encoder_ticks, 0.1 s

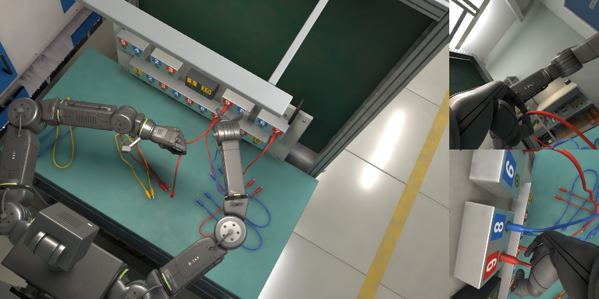R joints 101 30 -93 67 -86 63 -23, 712 -109 272, 59 71 -38, 0 -47 -88, 15, tips 14 21 91, 14 59 92, 5 37 63, -8 34 55, -18 33 50. L joints 95 34 -82 102 132 -19 -34, 492 -94 363, 10 -72 -68, -14 67 -73, 0, tips 15 -30 91, 16 -43 92, 5 -38 53, -9 -36 47, -18 -35 43. Torso joints 656. Base. Camera 18 -312 1710, 38 8 -92, 49 -86 13
3196,2384,994,2809,1068,2763,1784,15,14,21,91,14,59,92,5,37,63,-8,34,55,-18,33,50,3125,2432,1117,3209,3554,1828,1661,0,15,-30,91,16,-43,92,5,-38,53,-9,-36,47,-18,-35,43,656,0,0,2048

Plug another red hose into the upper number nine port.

3228,2501,992,2994,1050,2778,1860,14,14,21,91,14,57,91,5,37,63,-8,34,55,-18,33,50,3133,2436,1108,3224,3549,1839,1673,0,17,-47,81,20,-28,80,5,-38,53,-9,-36,47,-18,-35,43,656,0,0,2048
